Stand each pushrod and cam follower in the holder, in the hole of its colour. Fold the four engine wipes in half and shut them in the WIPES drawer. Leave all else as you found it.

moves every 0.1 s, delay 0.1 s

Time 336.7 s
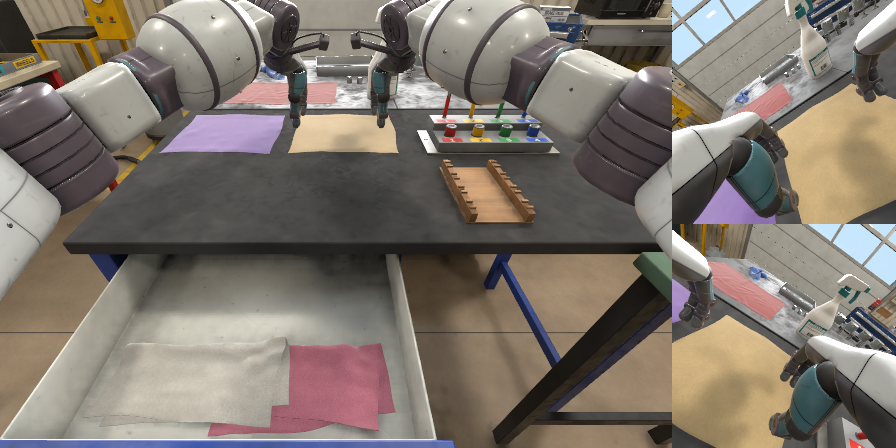C540 R529578451499600499499501600056t521520653i530596654m506596655e585536324 L475578451500600500500500400055t521480653i530404655m506404654e421540325 E500540

B513493500
hold
hold
R499497498
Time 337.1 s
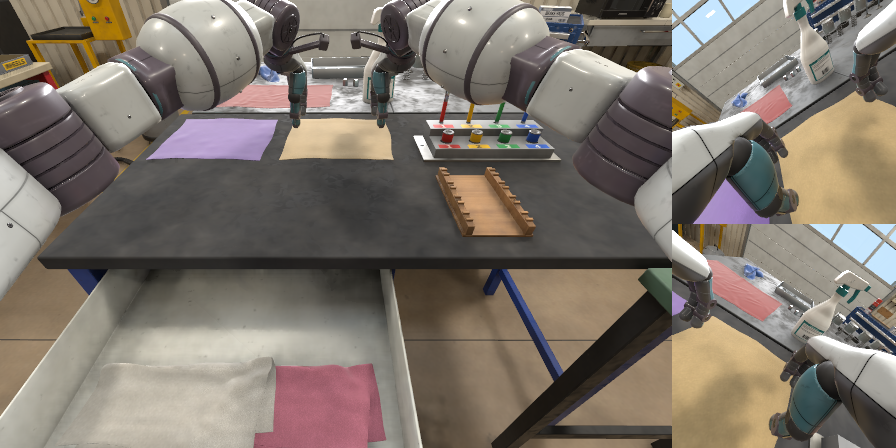C540 R529578451499600499499501600056t521520653i530596654m506596655e585536324 L475578451500600500500500400055t521480653i530404655m506404654e421540324 E500540

hold
hold
hold
hold
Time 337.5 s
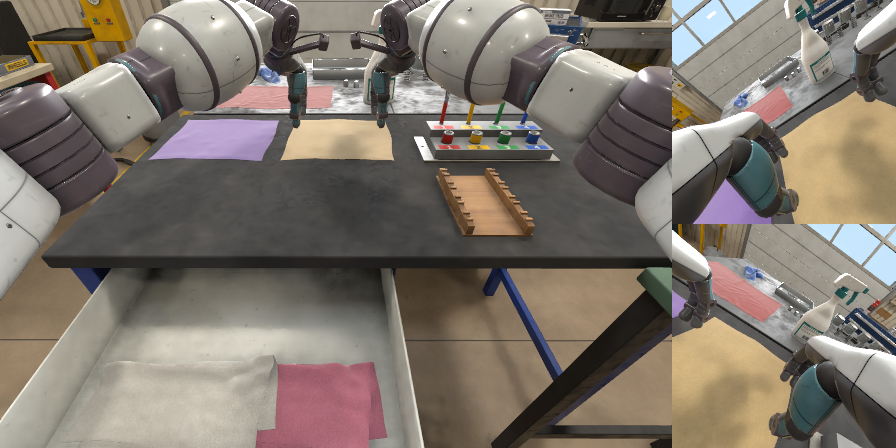C540 R529578452500600500499500600056t521520653i530596654m506596655e585536325 L475578452500600500500500400055t521480653i530404655m506404654e422541325 E500540

hold
R500501500 L500501500
R501504500 L501504501
R502509501 L502509502
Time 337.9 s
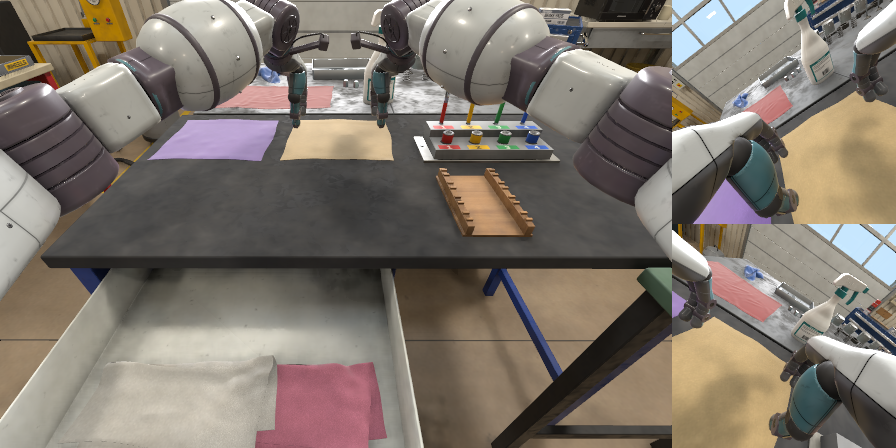C540 R529578452500600500499500600056t521520653i530596654m506596655e586537325 L475578452500600500500500400055t521480653i530404655m506404654e422541325 E500540

R503512501 L502512502
R502514500 L503513502
R502515500 L503513502
R502514501501501499500 L502513501
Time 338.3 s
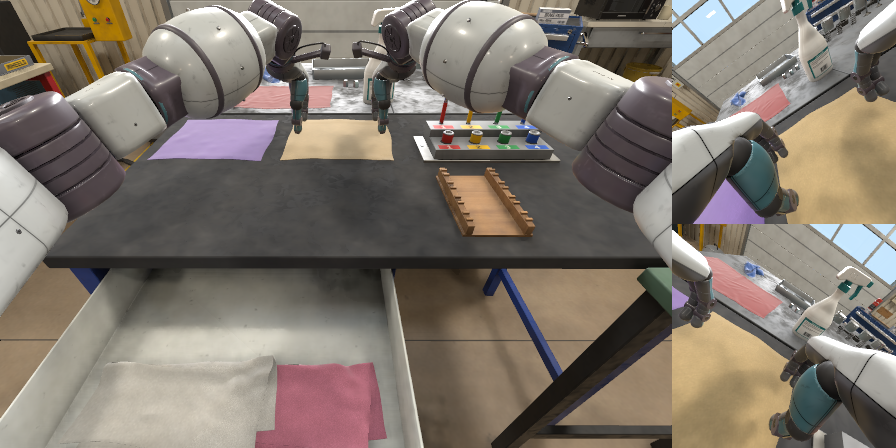C540 R530582452500600499499501600056t521520653i530596654m506596655e586539325 L476583452500600500500500400055t521480653i530404655m506404654e423543325 E500540

R501511501 L501512501
R500508500500500500500 L501509500
R500507500 L501506500
R500505500 L500503500
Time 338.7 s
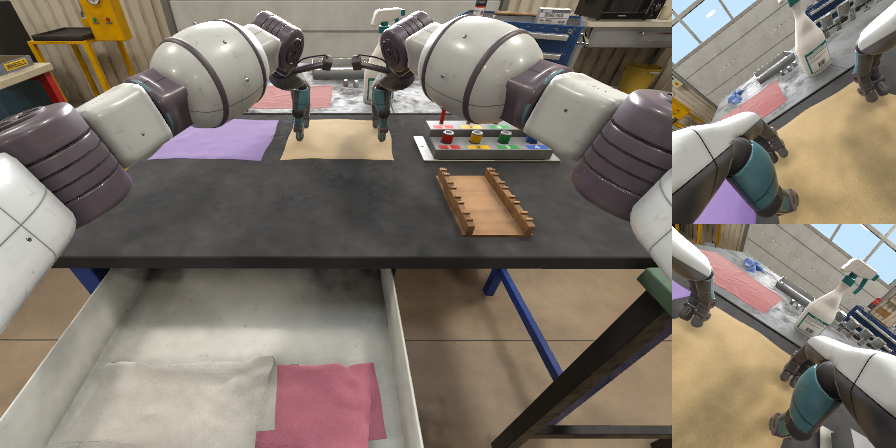C540 R531587452500600500500500600056t521520653i530596654m506596655e587541325 L477588453500600500500500400055t521480653i530404655m506404654e424546325 E500540

L500502500
hold
hold
hold
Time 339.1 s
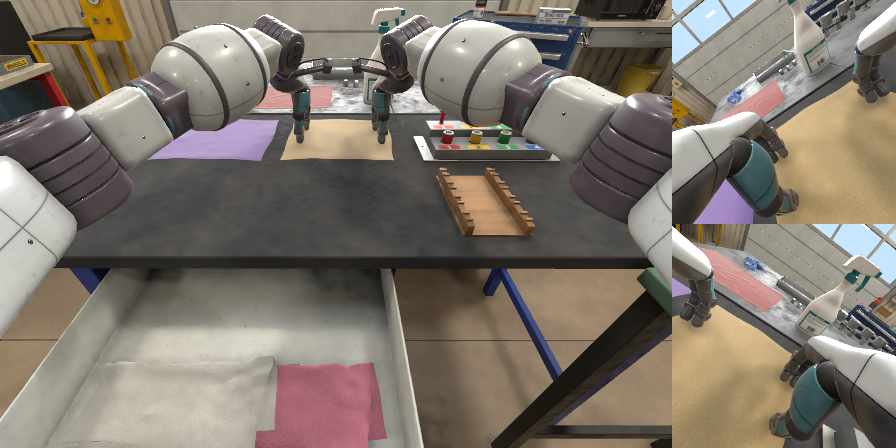C540 R531589452500600500500500600056t521520653i530596654m506596655e587542325 L477589453500600500500500400055t521480653i530404655m506404654e424546325 E500540

R500501500 L500501500
R500502500 L500502500
R500503500 L500503500
R500503500 L500503500
R500503500 L500503500
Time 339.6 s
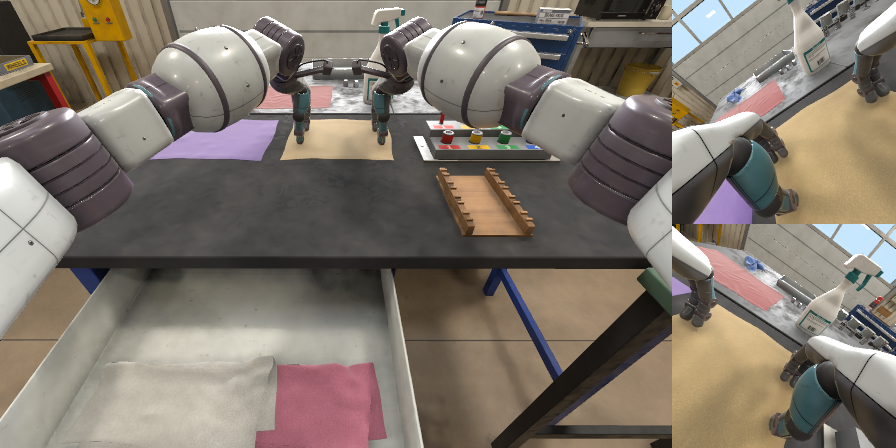C540 R531590452500600500500500600056t521520653i530596654m506596655e587543325 L477590453500600500500500400055t521480653i530404655m506404654e423547325 E500540

R500503500 L500503500
R500504500 L500503500
L500504500
L500505501
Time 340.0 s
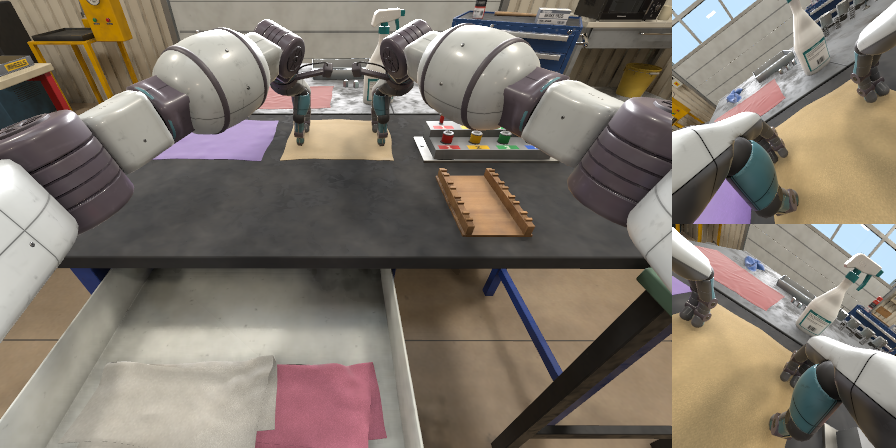C540 R530590452500600501500499600056t521520653i530596654m506596654e587543325 L477590453500600500500500400055t521480653i530404655m506403654e423547325 E500540

Lt501501500m500501501
hold
hold
R500504500500500500500 L500505500
R500504500501500500500 L500505500500500499500
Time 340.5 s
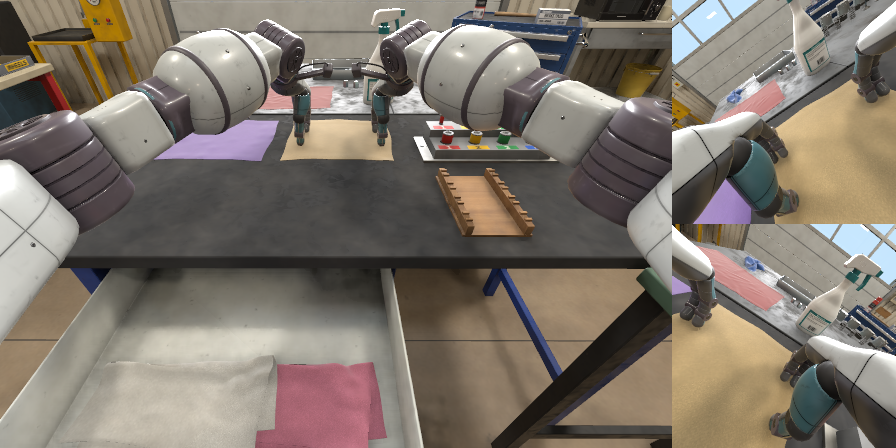C540 R531590452500600501500499600056t521520653i530596654m506597654e587543325 L477590453500600501500501400056t521480653i530404655m506404654e424548326 E500540

R500504500501500500500
R500505501m500499500 L500505500500500500500
Rt501499500
L500506501t501501501m499500500
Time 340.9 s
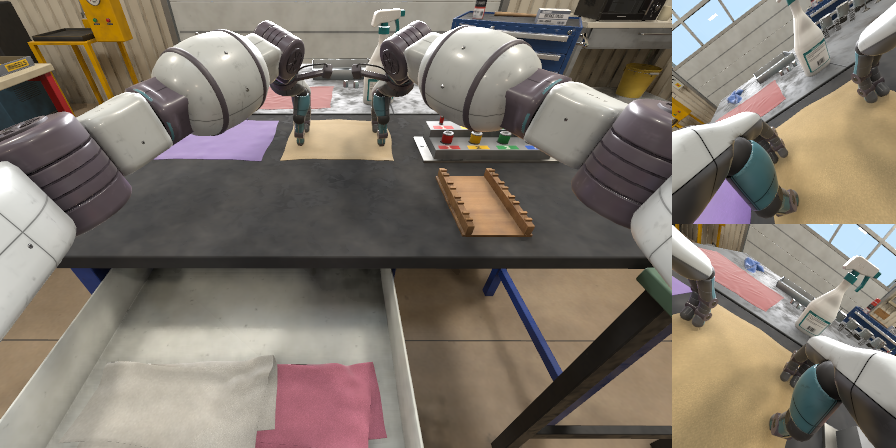C540 R531590452500600502500498600056t521520653i530596654m506597655e588544325 L477590453500600502500502400056t521480653i530404655m506404655e423548325 E500540

L500506501
Rt501499500
hold
hold
L500505501
